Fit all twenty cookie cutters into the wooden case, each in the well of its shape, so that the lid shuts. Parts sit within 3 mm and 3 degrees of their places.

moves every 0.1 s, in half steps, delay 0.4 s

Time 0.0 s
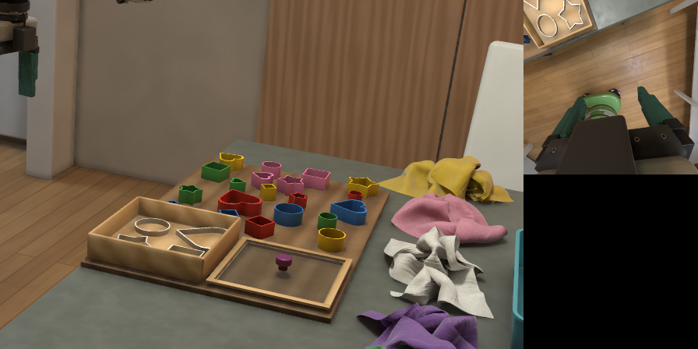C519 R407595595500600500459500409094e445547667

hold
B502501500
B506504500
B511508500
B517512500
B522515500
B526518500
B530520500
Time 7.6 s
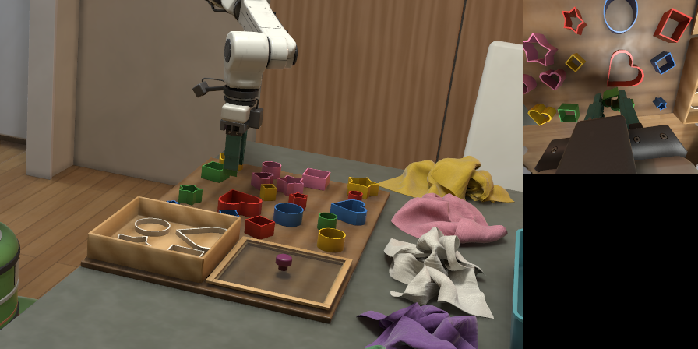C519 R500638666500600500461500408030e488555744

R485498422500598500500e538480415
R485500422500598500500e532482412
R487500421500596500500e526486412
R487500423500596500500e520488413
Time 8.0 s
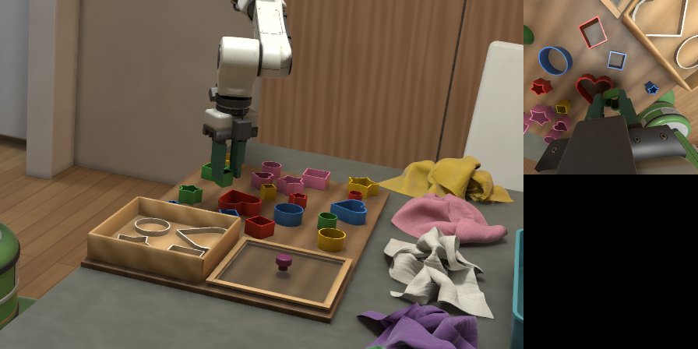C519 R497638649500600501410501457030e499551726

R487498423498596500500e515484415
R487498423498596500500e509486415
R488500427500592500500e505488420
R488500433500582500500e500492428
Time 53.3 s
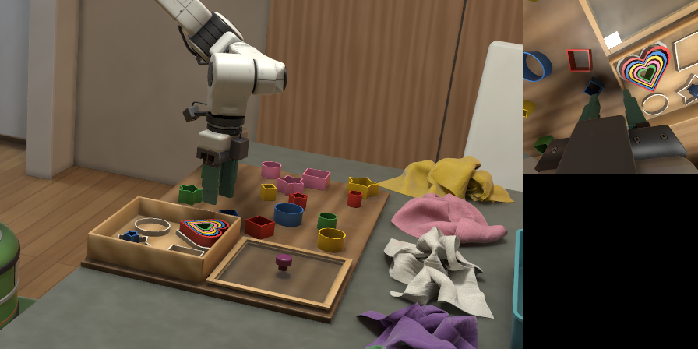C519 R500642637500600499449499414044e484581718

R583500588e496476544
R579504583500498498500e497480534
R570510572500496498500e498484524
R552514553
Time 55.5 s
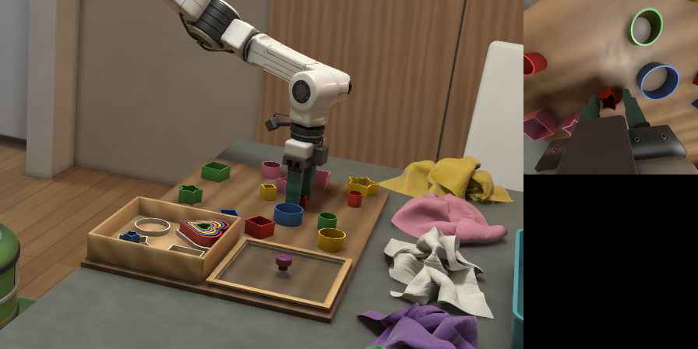C519 R535654673500600500452500412044e481577733

hold
R498482500500500500507
R498462500
R498438498
R491426491502502502500e517470516
R474442474502508500500e515476507
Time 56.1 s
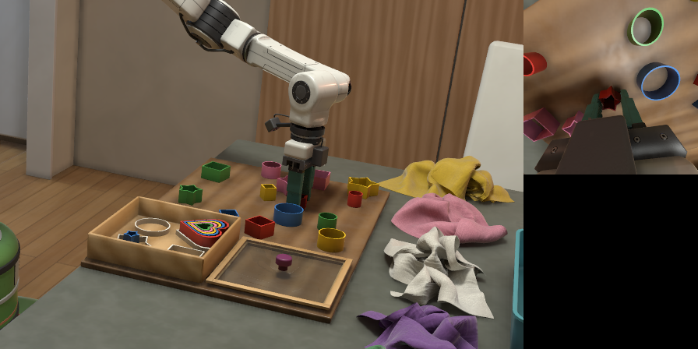C519 R535654673500600500452500412036e481576733

R454468452500512500500e509494493
R434486430500518500500e506508478
R419496417500522502500e509514467
R412500410500524502500e512516457
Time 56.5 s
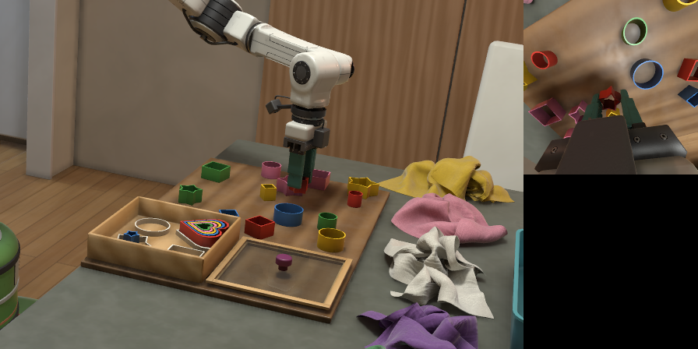C519 R534640671500600500451500413036e483572736

R412500408500524500500e512514449
R414500408500524500500e513514441
R414500410500526502500e514514435
R412500410500526502500e514514429
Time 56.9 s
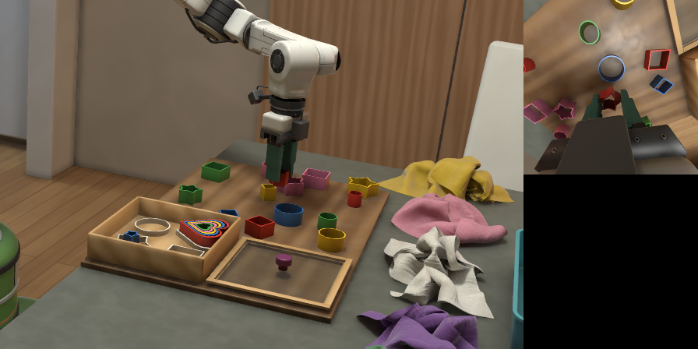C519 R519638656500600500439500420036e485574730

R412500408498524500500e513514421
R412500408498524500500e509512415
R414500410500524500500
R414498410500524500500
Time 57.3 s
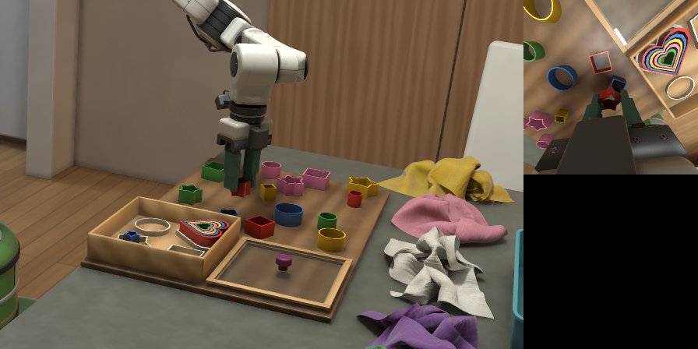C519 R500638636499600501425500433036e488577715

R414498410498524500500
R417500414498522500500e490500403
R424500423500520500500
R447500445500516500500
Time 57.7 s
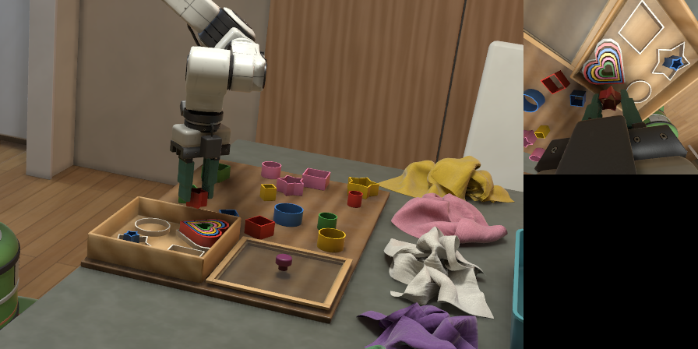C519 R481638616500600501415500448036e490579695

R467502467498510500500
R485506485
R495510494
R500510500
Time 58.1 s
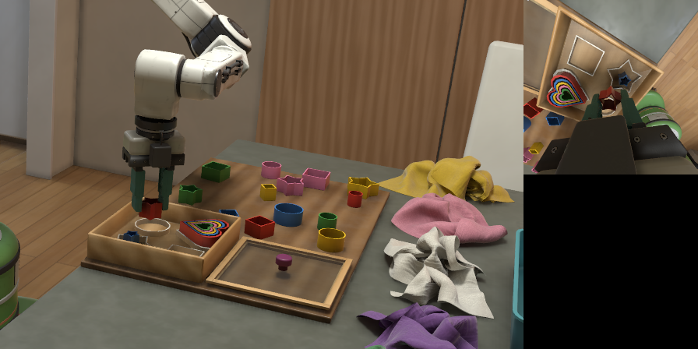C519 R464638599500600501407500462036e487579676

R500508502
hold
R500502500
hold
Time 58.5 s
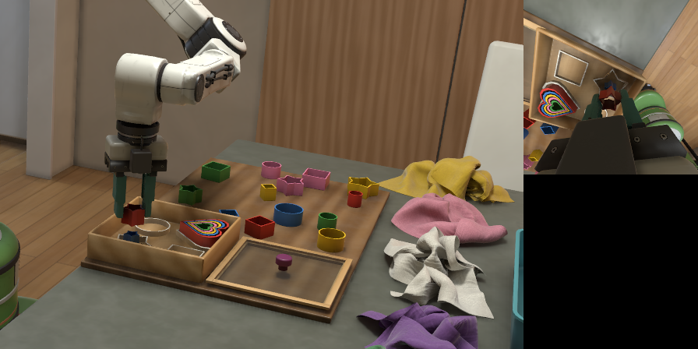C519 R461640595500600500406500465036e486580674

hold
hold
hold
hold
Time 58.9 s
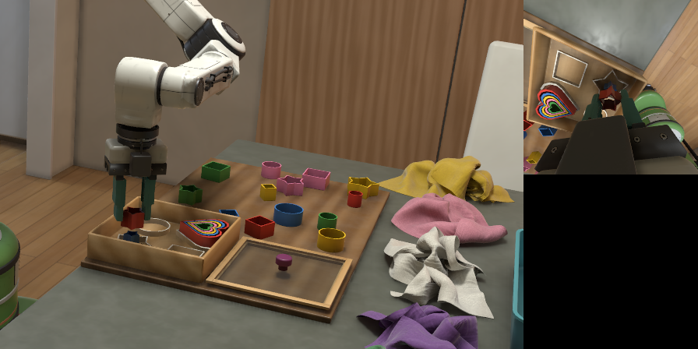C519 R461641595500600500406500465036e486580675

R500508502500502500500
R500516502
R500522502
R500524500
R498532502
R498534502
R500528502
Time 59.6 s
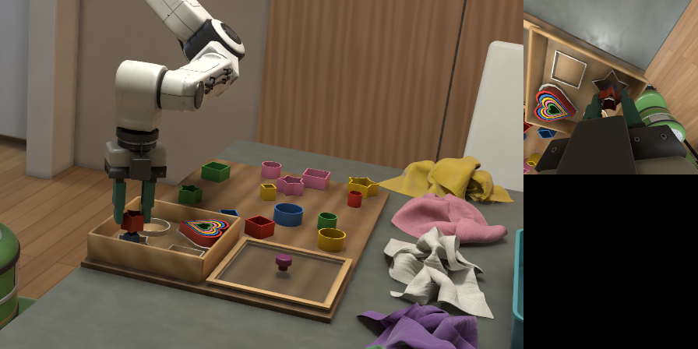C519 R461643596500600500406500466036e485581675

R500518500500500500510
R500508500500500500505
hold
hold
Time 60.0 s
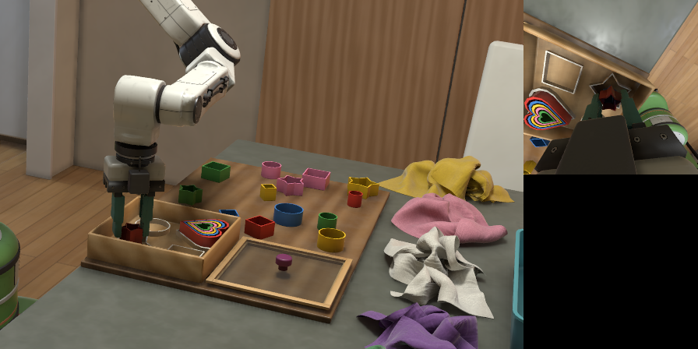C519 R461650596500600500406500466036e483584676

hold
hold
hold
hold
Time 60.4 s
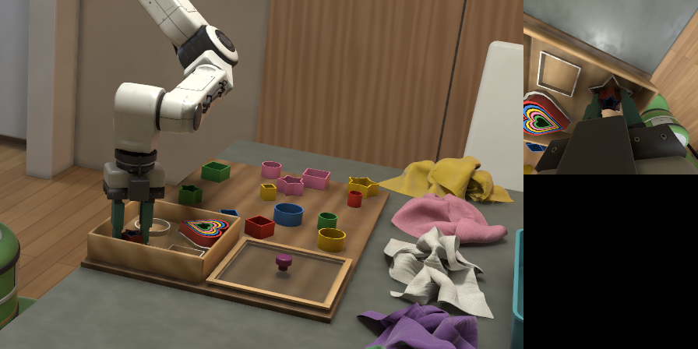C519 R460651596500600500406500466037e482584676

hold
R500480500e510488497
R500462502
R501454508
R504454518502502500512
R514470547500506500500
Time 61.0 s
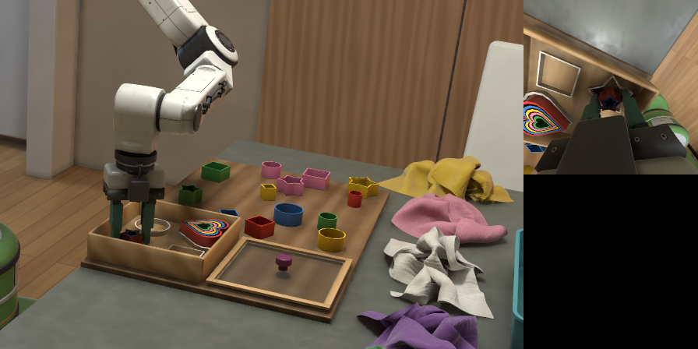C519 R460651596500600500406500466041e483583675

R521490578500510500500e519496580
R529498607500512500500e519492608
R533498623502514500500e515484626
R537500632502516502500e508476635
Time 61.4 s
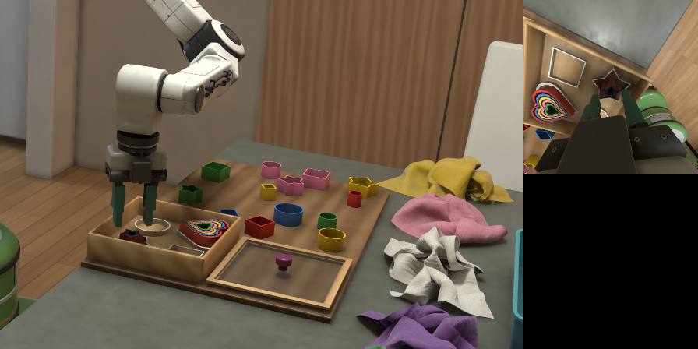C519 R461642599500600500406500467041e487581680

R534500634500516502500e502466639
R534500634500516500500
R535500632502516500500
R535504626502514500500
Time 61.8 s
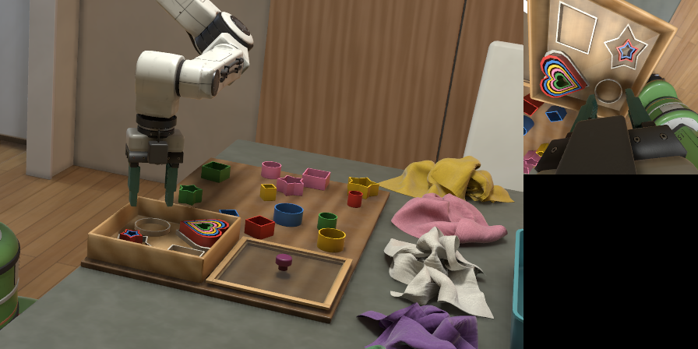C519 R468641623500600500403500476053e490578707

R530510613502514500500
R523516582502510500500
R514518549500506500500
R506514523
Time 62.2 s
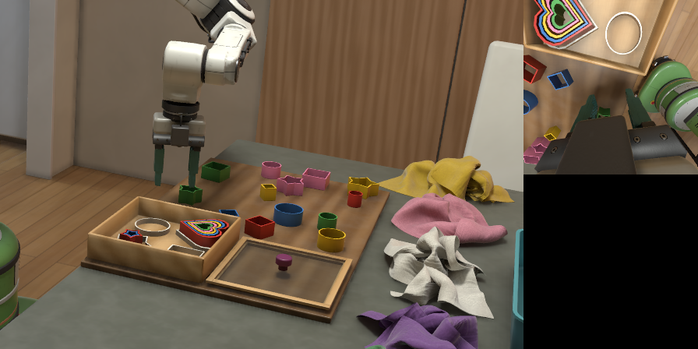C519 R476641651500600500401500488053e486568736

R501510508
hold
hold
hold
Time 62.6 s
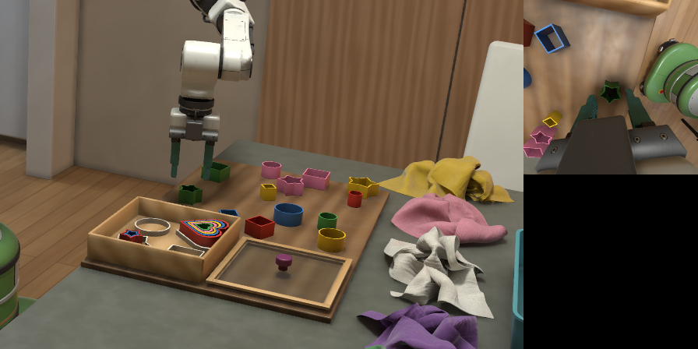C519 R480645667500600500400500494053e482563747

R504510500
R504524500
R502534500
R500536500502500500490
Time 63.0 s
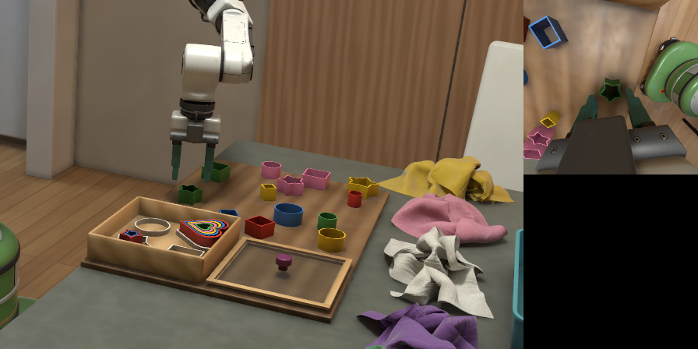C519 R480646667500600500400500494053e482563747

R500524500
R500510500
R500502500
hold
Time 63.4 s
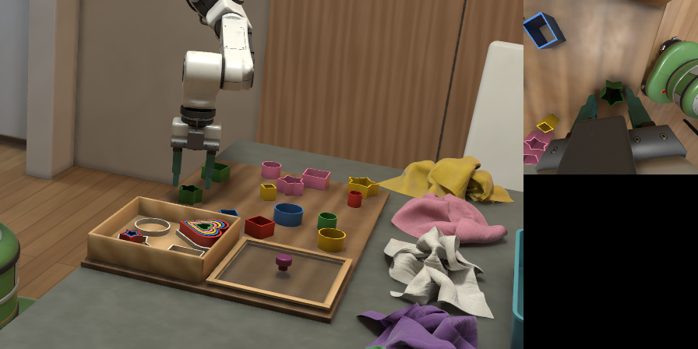C519 R480651667500600500400500494053e481566745

R500500500
hold
hold
hold
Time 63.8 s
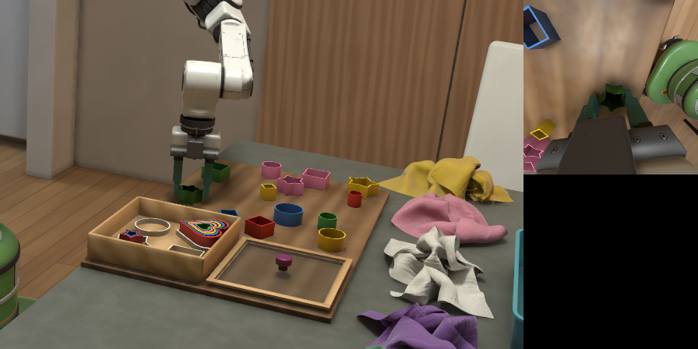C519 R480654667500600501400500494046e481567745

R500482500
R500462500
R498440496500502500500
R495428486
R490442459500506500500
R480468428500510500500
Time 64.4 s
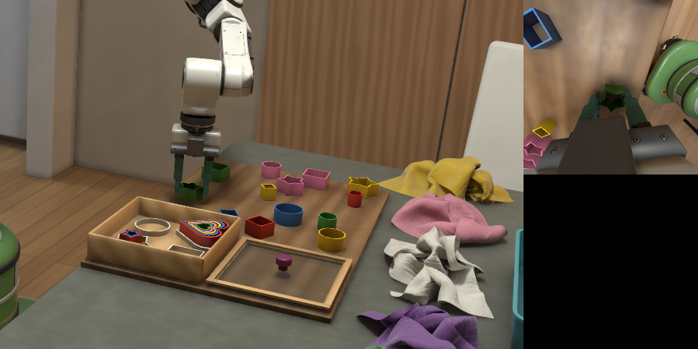C519 R481650667500600501400500494046e481565746

R471486397500514500500e545526398
R465496376500516500500e545530371
R464500366500518500500e537530357
R462500364498518500500e523526353
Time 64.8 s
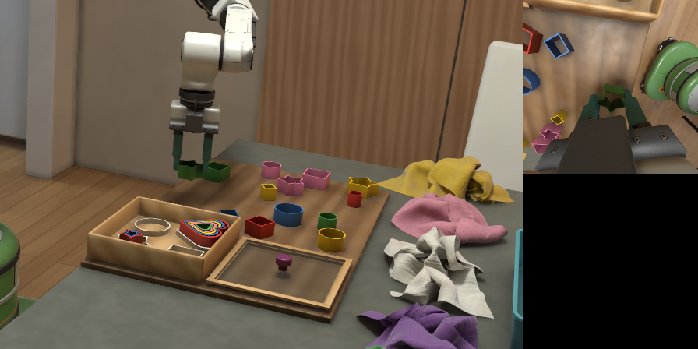C519 R478638659500600501400500499046e487563739

R462498364498518500500
R464498366498518500500
R465500372498518500500
R468500385498516500500
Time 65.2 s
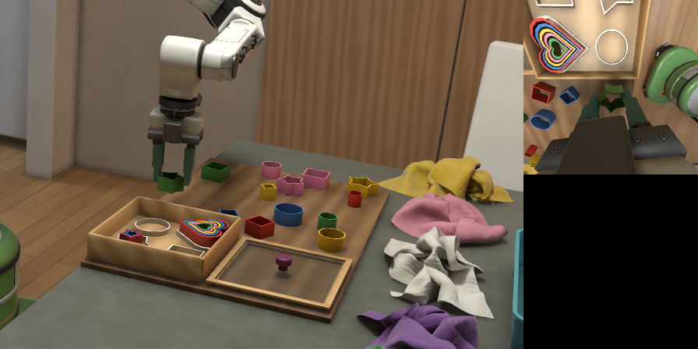C519 R471638631500600501401500512046e495569709

R477500416498512500500e490492413
R489502447
R498506474498502500500
R501510492
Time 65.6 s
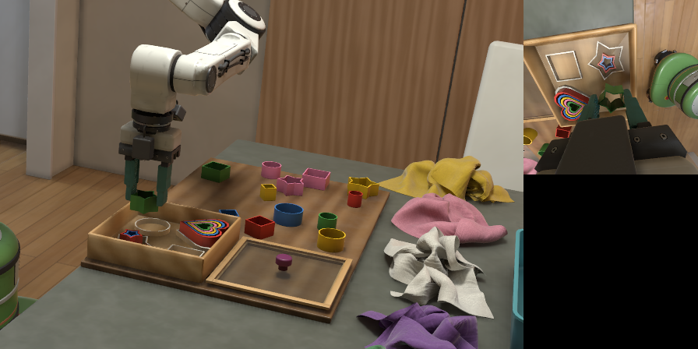C519 R463638603500600501403499524046e493571680

R502510500
R500508502
R500504502
R500502500
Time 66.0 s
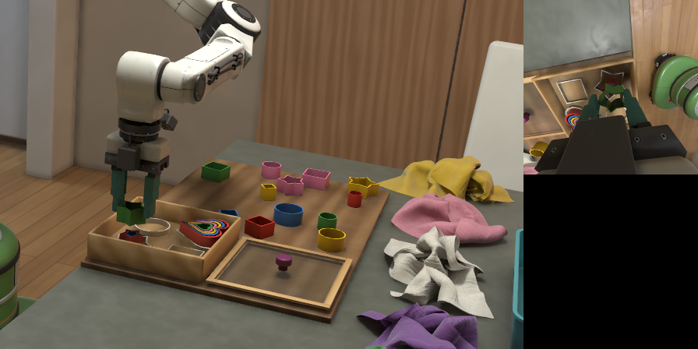C519 R461639596499600500404499527046e492571672

hold
R500500500
hold
hold
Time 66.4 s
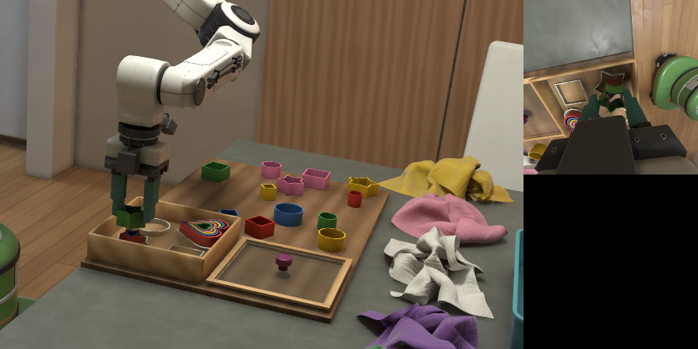C519 R461640596500600500404500527046e492571673

hold
R502506500
R504516502
R502522502
R500526500
R500530498
R500534500
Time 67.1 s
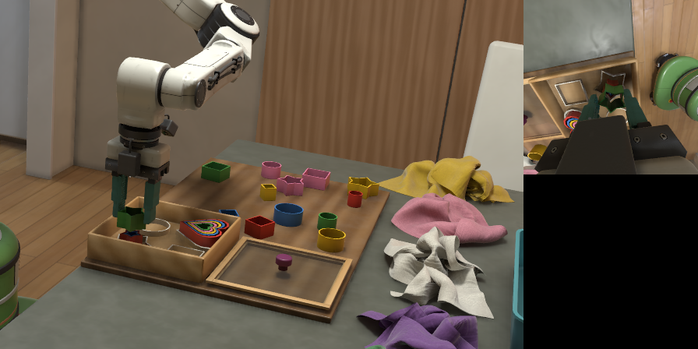C519 R462642596500600500404500527046e491572673

R500528500
R498518500500498498506
hold
R500500500500500500500
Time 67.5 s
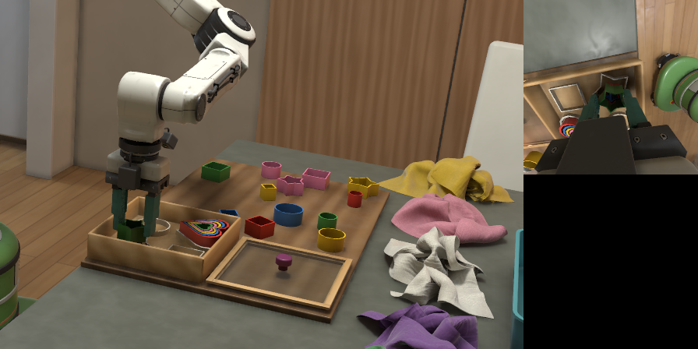C519 R462648596499600500404500527046e489575673

hold
R500500500
hold
hold
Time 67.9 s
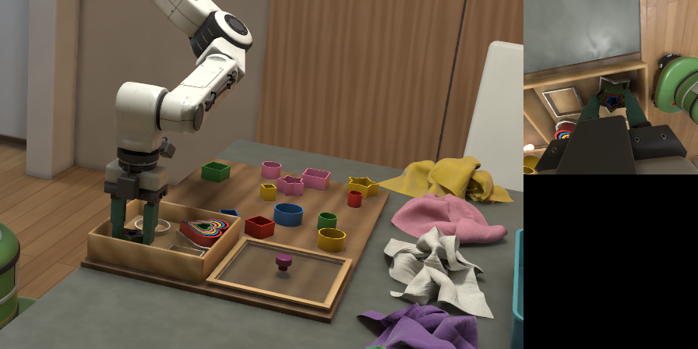C519 R462651596500600500404500527051e489576673

hold
R500482500
R502464502
R505454508
R510458519500498500511e521478518
R529474541500496500500
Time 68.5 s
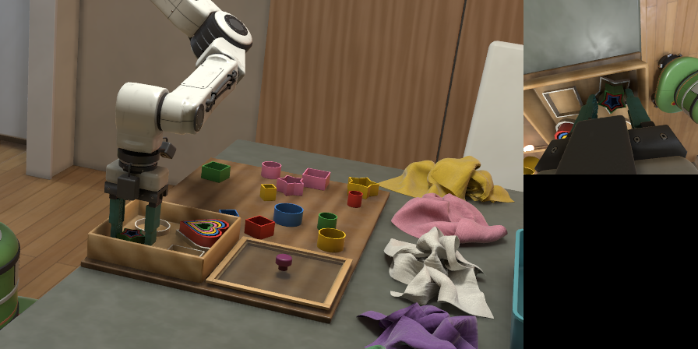C519 R462650596500600500404500527052e489576673

R546490566500496500500
R559498585500494500500
R566500596500492500500
R569500602500492500500e510480613
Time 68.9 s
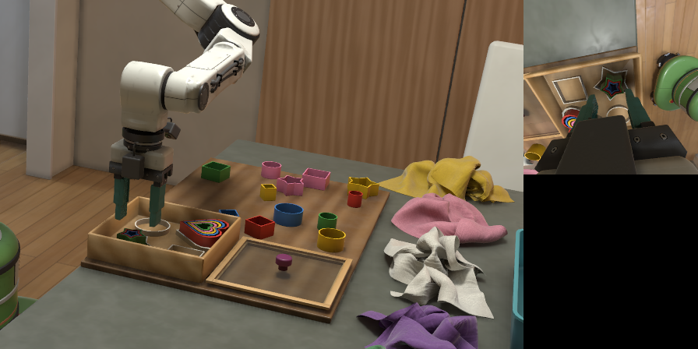C519 R465642601500600500403500525052e493572678

R571500603502492500500
R571500603502492500500
R567500602500494500500
R569500602500492500500
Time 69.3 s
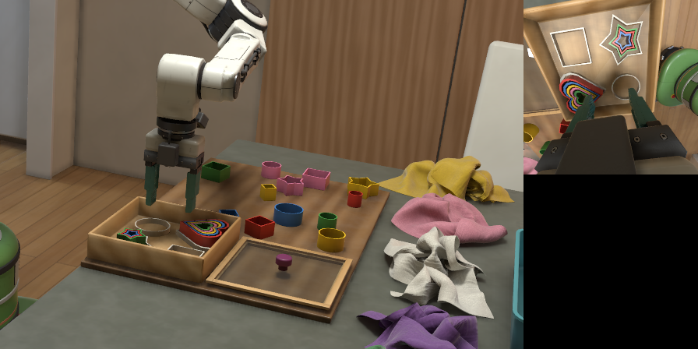C519 R479641621500600499402500520063e496570701

R569500602502492500500e482470591
R571500603502492500500e481466583
R571500603500492500500
R570500600500492500500
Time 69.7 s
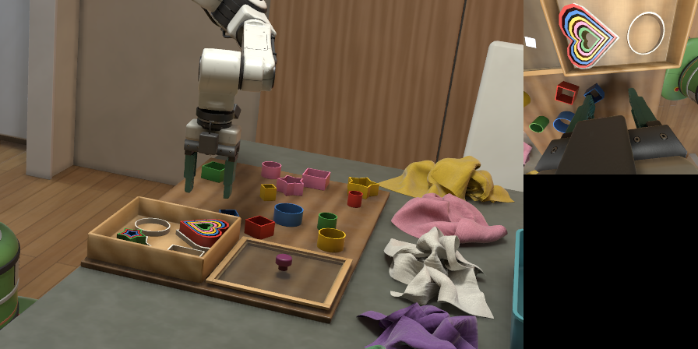C519 R494642643500600499401500515063e493565725

R569498602500492500500
R569498602500492500500
R569500602500492500500e476478546
R566506594500494500500
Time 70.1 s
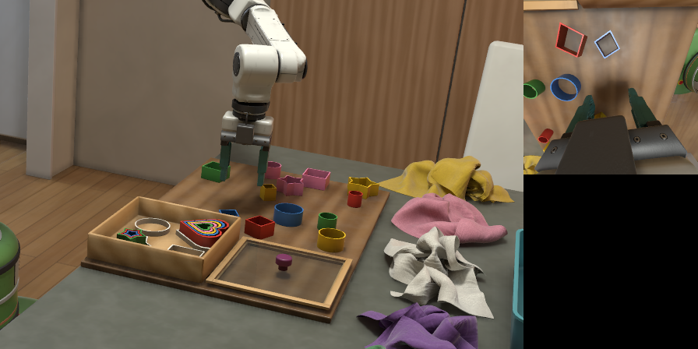C519 R509642666500600500400500509063e488559742

R559510585502494500500
R545514562
R527516538500496498500
R511514517
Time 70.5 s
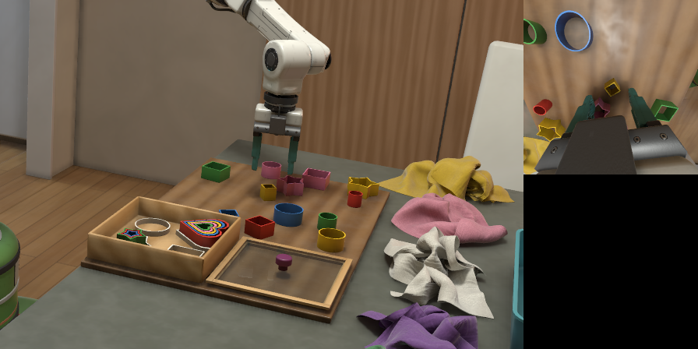C519 R524642687500600499400500503063e482555752

R503510506
R500506500
hold
hold
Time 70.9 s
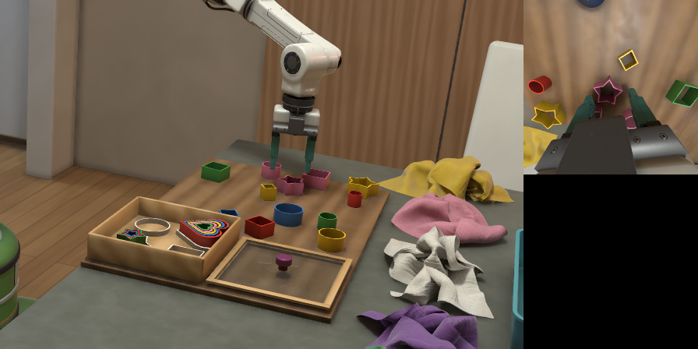C519 R531645697500600500400500500063e479556754

R500510498
R502522498500502502500
R502532498
R500534500500500500490
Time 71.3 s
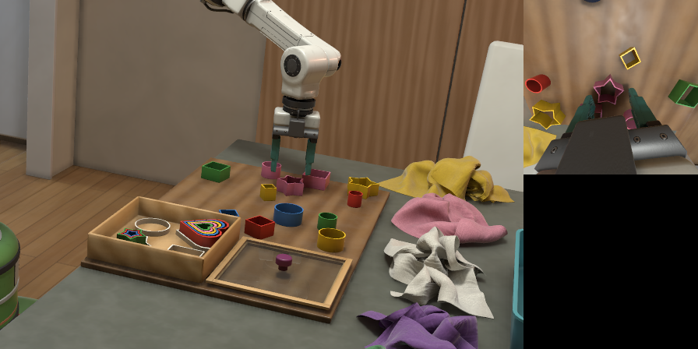C519 R531646697500600500400500500063e479556754

R500524500
R500510500
hold
hold
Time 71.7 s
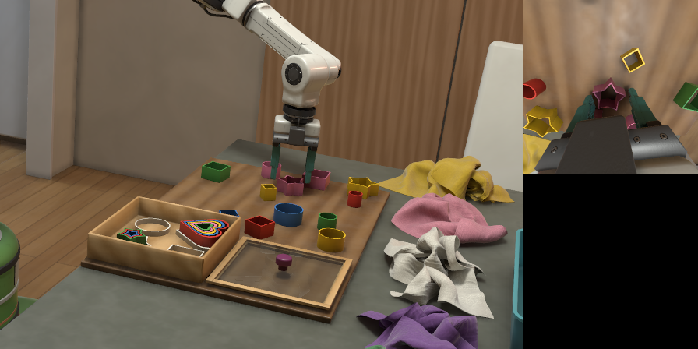C519 R531652697499600500400499501063e479560752

R500500500
R500500500502500500497
hold
hold
R500482500e503484506
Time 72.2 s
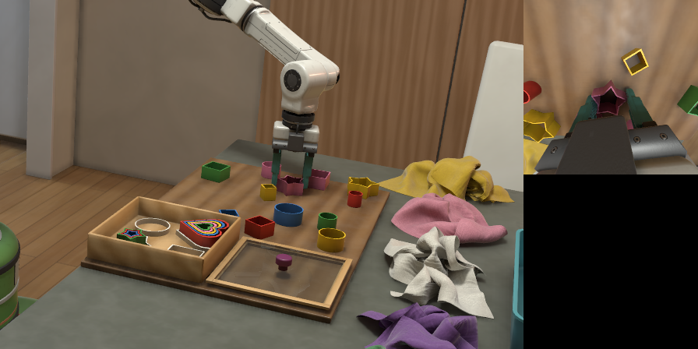C519 R531654697500600500400500501055e479561751

R500462500e503474512
R496440498e502464518
R491428489e502462518
R477442468500496500500e505474508
